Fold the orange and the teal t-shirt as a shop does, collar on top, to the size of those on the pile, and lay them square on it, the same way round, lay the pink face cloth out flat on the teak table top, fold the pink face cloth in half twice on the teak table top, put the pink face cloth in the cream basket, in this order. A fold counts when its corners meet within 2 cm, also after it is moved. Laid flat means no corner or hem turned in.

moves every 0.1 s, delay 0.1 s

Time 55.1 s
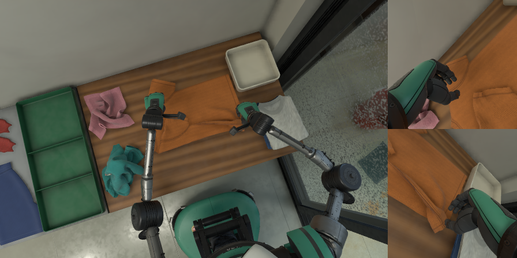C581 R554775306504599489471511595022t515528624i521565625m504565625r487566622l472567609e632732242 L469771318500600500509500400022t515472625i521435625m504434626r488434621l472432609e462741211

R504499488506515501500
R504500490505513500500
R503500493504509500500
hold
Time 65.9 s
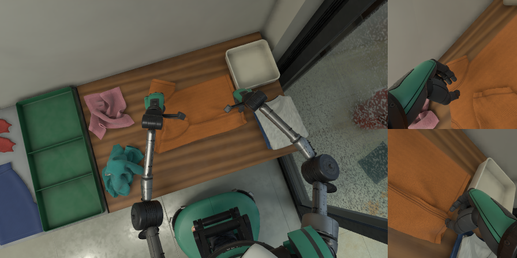C581 R552781321509596474469528591010t515530624i515565625m506544574r490540566l479539559e614733250 L468771318500600500509500400022t515472625i521435625m504434626r488434621l472432609e462741211

R490477502513488506500
R489474501513488506500
R489473500511489506500
R490475500509491505500e509494498
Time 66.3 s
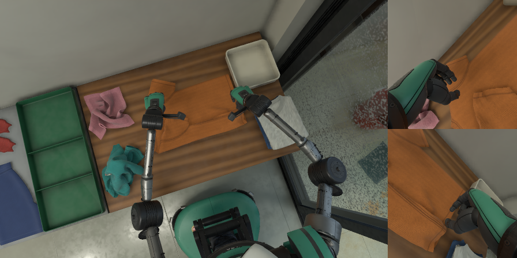C581 R547772322503600493452508588010t515530624i515565625m506544574r490540566l479539559e620733248 L468771318500600500509500400022t515472625i521435625m504434626r488434621l472432609e462741211

R492482500506494503500e506494499
R496491500
hold
hold
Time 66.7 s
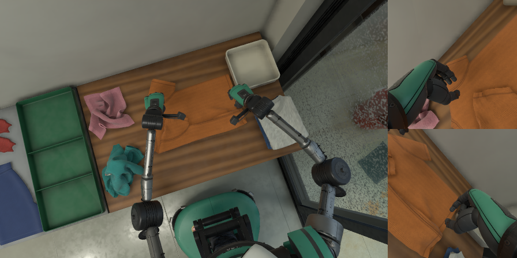C581 R545766322500600500446500584010t515530624i515565625m506544574r490540566l479539559e622731248 L468771318500600500509500400022t515472625i521435625m504434626r488434621l472432609e462741211

hold
Lt500501500i500498501m500501499
Lt500510501i499488502m500508494r500504498l500501500
Lt500524502i497474502m501521476r501518485l503513495
Lt500534499i495466498m502521459r502527464l507526480
Lt500530497i495473496m502512463r502519454l507527461
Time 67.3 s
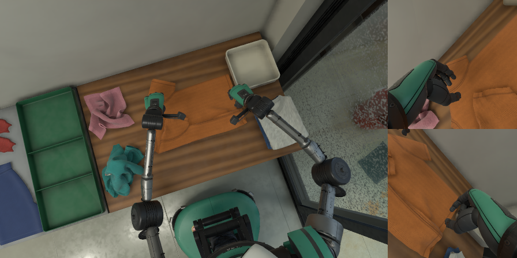C581 R545766323500600500446500584010t515530624i515565625m506544574r490540566l479539559e622731248 L469771318500600500509500400033t515482626i520422628m504445616r488442617l473436608e462741211

Lm501501476r501507466l504513461
Lt500508498m500499489l500502475
Lm500500495r500500496l500499488
Lr500500498
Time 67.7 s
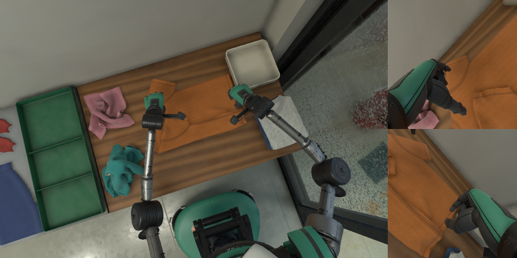C581 R545766323500600500446500584010t515530624i515565625m506544574r490540566l479539559e622731248 L468771318500600500509500400070t515511623i515395624m506456577r490461571l479461565e462741211

Lm500500499r500500498l500500498 B502500500
Lr500500498l500500499 B507500500
Ll500500499 B514500500
Lr500499499 B522500500
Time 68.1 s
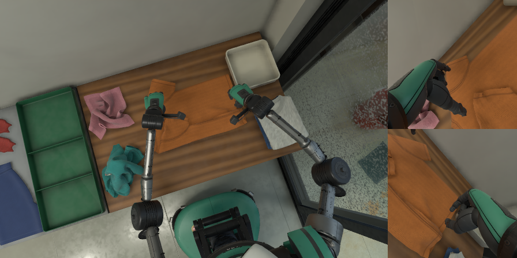C581 R545765323500600500446500584010t515530624i515565625m506544574r490540566l479539559e622731248 L468770318500600500509500400071t515512623i515395624m506457574r490461568l479461560e461741212

R500501502500500500500 Lr500499499 B528500500
B532500500
Lr500499499 B534500500
B535500500
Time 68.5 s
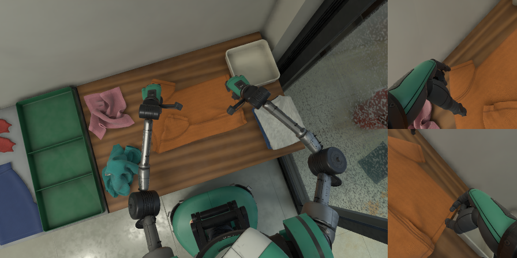C581 R542766333500600500446500584010t515530624i515565625m506544574r490540566l479539559e619731258 L465771329500600500509500400071t515512623i515395624m506456574r490460567l479461560e458741222

B534500500
B530500500
B525500500
B518500500
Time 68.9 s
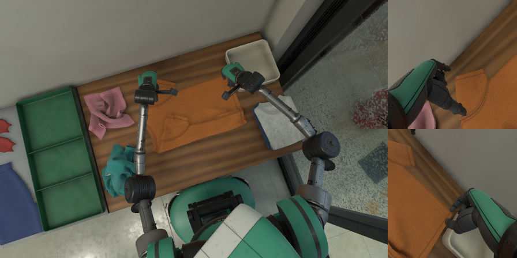C581 R537766346500600500446500584010t515530624i515565625m506544574r490540566l479539559e615731271 L461771342500600500509500400071t515512623i515395624m506456574r490460566l479461560e454741235

B511500500
hold
hold
hold
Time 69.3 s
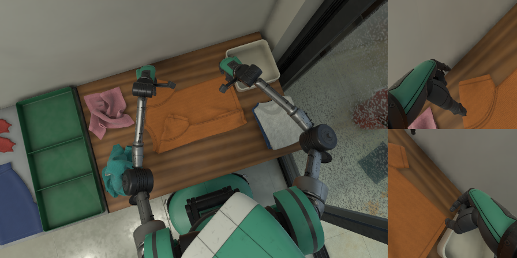C581 R536766351500600500446500584010t515530624i515565625m506544574r490540566l479539559e613731276 L459771347500600500509500400071t515512623i515395624m506456574r490460566l479461560e453741240

hold
hold
R500500501500500499500t500499500i500501500 Lt500493502i500502501
R500499501501501498500 L499499501500499500500t500488501i500507501
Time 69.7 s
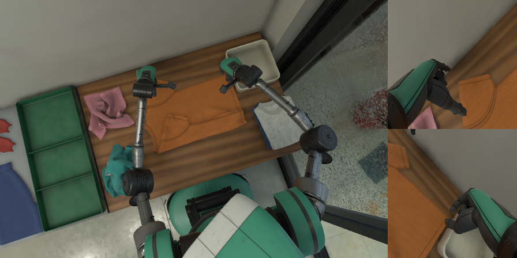C581 R536766351500600500446500584010t515530624i515565625m506544574r490540566l479539559e613731276 L460771346500600500509500400071t515512623i515395624m506456574r490460566l479461560e453741240

R499499501502501497500 L499499501t500485501i500511501
R499500501502501497500 L499499502500498500500t500489500i500512501
R499501501502501497500 L499500502t500490500i500513500
R500501502502501496500 L499500503500498500500t500488500i500512500
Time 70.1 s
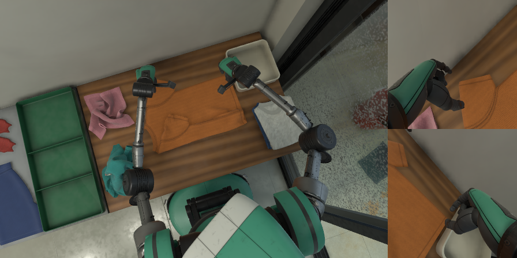C581 R536766351503600502447500585011t515529624i515566625m506544574r490540566l479539559e612730276 L459771347500600500511500401050t515497625i515406625m506456574r490460566l479461560e453740240

R499502502503501496500 L499501503500498500500t500487500i500511500
R499502502503501495500 L499501503500498500500t500489500i500512500
R499503501503501495500 L499501502500498500500t500491500i500512500
R499503502503501495500 L499501502500497500500t500491500i500512500
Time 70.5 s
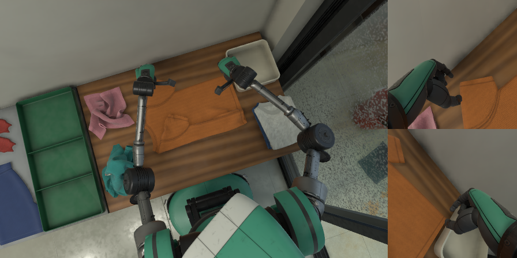C581 R536767352509599505448500586011t515529624i515566625m506544574r490540566l479539559e611730277 L459771348500600499514499401029t515483625i515421626m506456574r490460566l479461560e454739241

R499505502503502495500 L498502502500497500500t500491500i500505500
R499506502503502494500 L498502503500497500500t500497500i499505500
R499506502503501494500 L498502503i499502500
R499506502504501494500 L499503503500498500500t501491497i501512497m500500499r500500499l500500499
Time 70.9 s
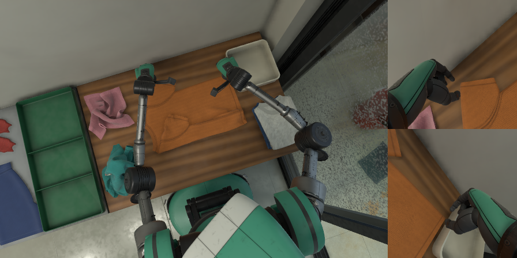C581 R536769354517598509450501587011t515529624i515566625m506544574r490540566l479539559e608731278 L458772349500600499517499402014t515473625i515431626m506457574r490460566l479461560e455738242

R500506501504502494500 L499503502501497500500t500498500i500502500m500499500r500501500l500501500
R499507501504502494500 L499503503501497500500t501493498i501507498m500500499r500500499l500500499
R499507501503501495500 L498504502500497500500t501487496i502512496m500500497r500500497l501500498
R499508501503501495500 L499504502500497500500t500502501i500497501m500500501r500499500l501500500
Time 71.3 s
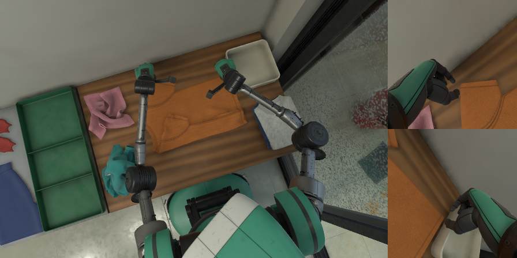C581 R536771354525596513452500588011t515529624i515566625m506544574r490540566l479539559e606731279 L457773350500600500521500402008t515470624i516438625m506456574r490460566l478461559e456738242

R500507502502502496500 L499504502i499492502r500500501l500500501
R500508502 L499505502m500500502r500500502
R501508501501501499500 L499506502
R501509501500501500500 L499508502
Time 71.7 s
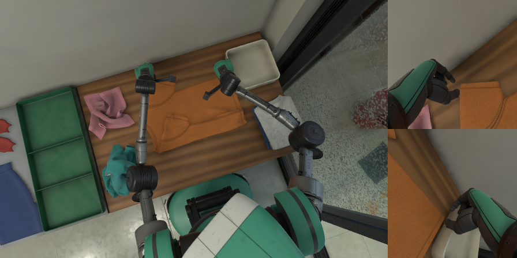C581 R536774355530594515454500589011t515529624i515566625m506544574r490540566l479539559e604732279 L457775351500600500523500403009t515470624i516436625m506456574r490460566l479461559e457737243

R501509501500501500500 L499509501
R500509501500501500500 L499508501
R500509501500501500500 L500509501
R500508501500501500500 L500508501
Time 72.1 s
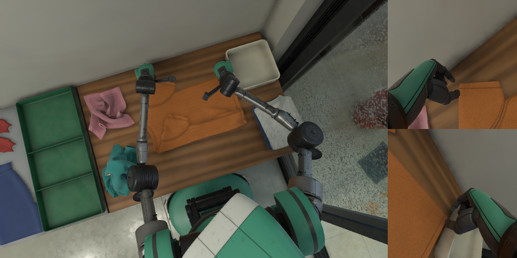C581 R536778356531594515455500590011t515529624i515566625m506544574r490540566l479539559e603734279 L457779352500600500523500403011t515471625i516435625m506456574r490460566l478461559e458737243

R501507501 L500507501
R501505500 L499506500
R500503500
hold
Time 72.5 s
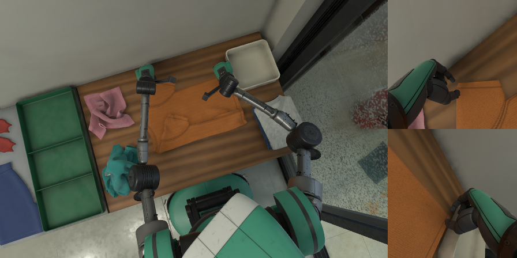C581 R536781356531594515456500590011t515529624i515566625m506544574r490540566l479539559e602735278 L456782352500600500523500403011t515471625i516435625m506456574r490460566l478461559e458737244

hold
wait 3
R501499499
hold
R500499499500501500500
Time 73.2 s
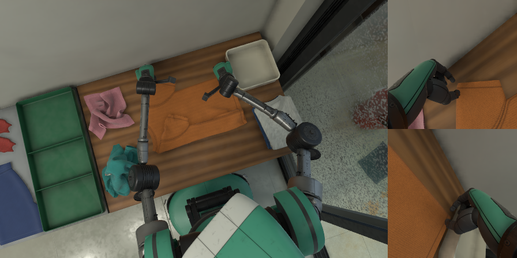C581 R536781356531594515456500590011t515529624i515566625m506544574r490540566l479539559e602735278 L456782352500600500523500403011t515471625i516435625m506456574r490460566l478461559e458737244

hold
hold
hold
R500502500 L500501499
R500504500 L501503499
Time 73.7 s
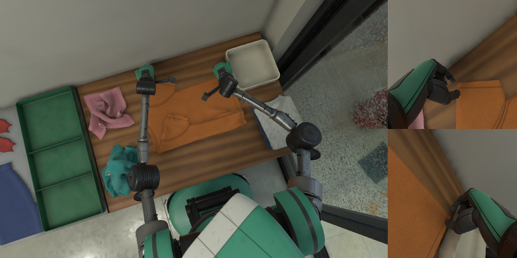C581 R536781356531594514457501590011t515529624i515566625m506544574r490540566l479539559e602735278 L456782352500600500523500403011t515471625i516435625m506456574r490460566l478461559e458737244

R500507500 L500506499
R500507501 L501508499
R500508501 L500509499
R500507501 L500509499
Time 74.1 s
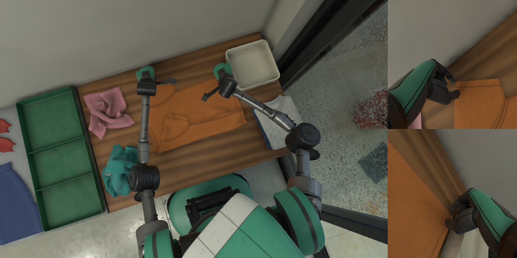C581 R536784356531594514457501590011t515529624i515566625m506544574r490540566l479539559e602736278 L457785352500600500523500403011t515471625i516435625m506456574r490460566l478461559e459738243

R500507501 L500507499
R500505500 L501506499
R500503500
Lt500501500
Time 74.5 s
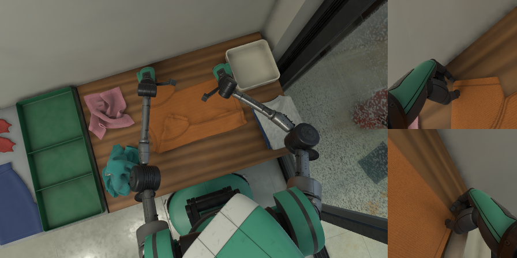C581 R536786357531594514457500590011t515529624i515566625m506544574r490540566l479539559e601737278 L457787352500600500523500403010t515471625i516435625m506456574r490460566l478461559e459739243

hold
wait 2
R500503498t500505500i500496500 L500503499t501496500i500504500
R501503497 L500503497
R502503496 L500503496t501496500i500504500
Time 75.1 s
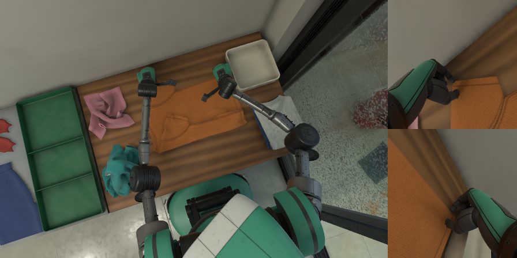C581 R536786357531594515457500590009t514530624i515565625m506544574r490540566l479539559e601737278 L457787352500600500523500403008t514470624i516437625m506456574r490460566l478461559e459739243

R502503497t501504500i501494500 L500503496t500496500i500504500
R502503497t501504500 L501502497t500497500i500504500
R503503496i501494500 L501502497t500497500i500504500
R503503496t500504500i501492499 L501502497t500497500i500505500
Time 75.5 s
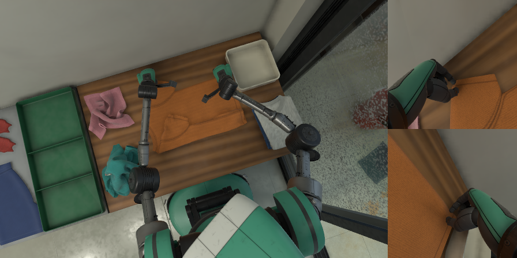C581 R536786356531594515457500590003t515535624i515562626m506544574r490540566l479539559e602737277 L457787350500600500523500403000t515464624i516441625m506456574r490460566l478461559e458741241

R503503496t500504500i501492499 L500502496t501497500i501505500
R502503497i501492499 Lt501497501i501505500
Rt500504500i501493499 Li501505500
Rt500504500i501493499e502497501 Lt500497500i500505499
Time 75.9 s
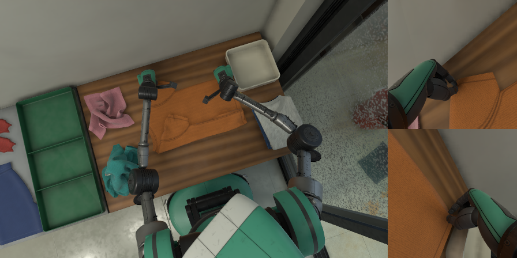C581 R537786354531594515457500590000t515539624i516556626m506544574r490540566l479539559e603737277 L457787349500600500523500403000t515460624i517446626m506456574r490460566l478461559e457743240

Rt500505500i501493498 Lt500495500i500506498
Rt500506500i501492498 Lt500495500
R501503499t500506499i500496499 Li501504499
Rt501507497i501491497m500499499 Lt501494499
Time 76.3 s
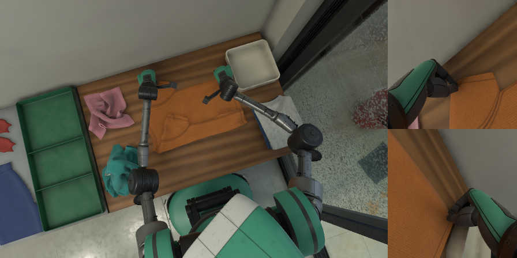C581 R537786354531594515457500590000t514541626i516555626m506544574r490540566l479539559e604736277 L457787349500600500523500403000t514458625i517448626m506456574r490460566l478461559e457743240

Rt502512495i503485495m500500497r500500497l500500498
Rt502517493i503480492 Lt501493498i501507498
Ri503481493m500500497r500500497l501500497 Lt502485495i502514495m500500497r500500497l501500498
Rm500500497r500500497 Lt502481493i503518493
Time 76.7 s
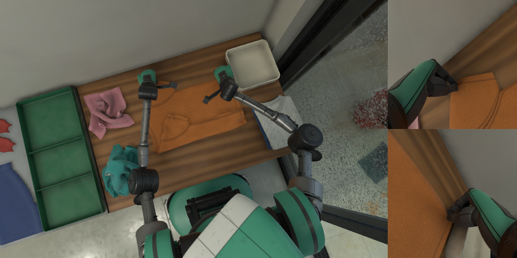C581 R537786354531594515457500590000t514546623i522548625m506544572r490540564l479539557e604736277 L457787349500600500523500403000t514458626i517448626m506456574r490460566l478461559e457743240

Ri496492496m500500497r500500497l501501498 Lm500500497r500500497l501499497
Rt504509497m500500497r500500497l500500498 L499503500m500500497r500500497
Rm500500497r500500497l500500498 Lt503480493m500500497r500500497l501500498
Ri497494497m500500497l500500498 Lm500500497r500500497l500500498
